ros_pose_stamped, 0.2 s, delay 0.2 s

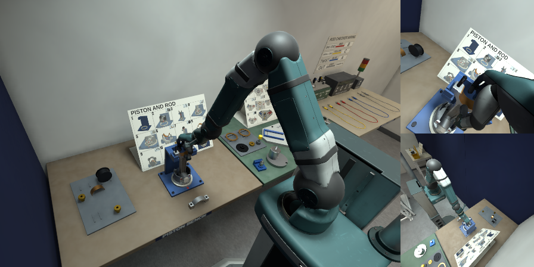R 167 -484 168, 14 0 -99, -2 -100 -1, 19, tips 16 23 106, 17 71 108, 6 44 72. Base. Camera 547 139 856, -47 -64 -61, -84 53 10
pose: {position: {x: 0.1667, y: -0.4841, z: 0.1684}, orientation: {x: -0.997, y: 0.010, z: -0.072, w: 0.003}}
gripper: {position: 0.0194}
thumb: {thumb_x: 0.0165, thumb_y: 0.0231, thumb_z: 0.1062}
index: {index_x: 0.0167, index_y: 0.0710, index_z: 0.1075}
middle: {middle_x: 0.0062, middle_y: 0.0439, middle_z: 0.0725}
base: {forward: 0.0000, left: 0.0000, turn_left: 0.000}

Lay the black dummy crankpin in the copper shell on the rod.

pose: {position: {x: 0.1667, y: -0.4844, z: 0.1833}, orientation: {x: -0.997, y: 0.010, z: -0.072, w: 0.003}}
gripper: {position: 0.0187}
thumb: {thumb_x: 0.0165, thumb_y: 0.0234, thumb_z: 0.1061}
index: {index_x: 0.0164, index_y: 0.0705, index_z: 0.1076}
middle: {middle_x: 0.0063, middle_y: 0.0433, middle_z: 0.0740}
base: {forward: -0.0002, left: 0.0000, turn_left: 0.000}
